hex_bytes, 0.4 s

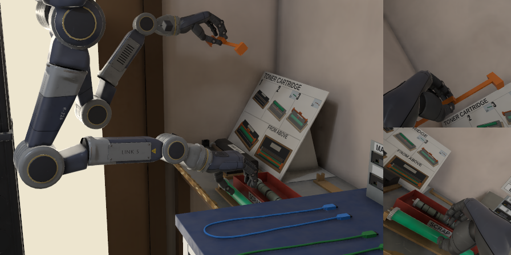R 120 492 1269, 39 88 26, 85 -45 27, 34, tips 15 22 124, 21 72 126, 4 72 125, -13 72 122, -28 74 109. L 89 151 1626, 75 64 16, -61 76 -20, 7, tips 15 -35 124, 21 -57 126, 4 -58 125, -12 -59 122, -28 -54 109. Base. Camera 557, 0 26 97, 100 1 0

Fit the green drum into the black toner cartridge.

7EA76493A8007F3818A48800800800800800800800800800800800800800800800800800800800800800FFF800800800800800800800800800800800800800800800800800800
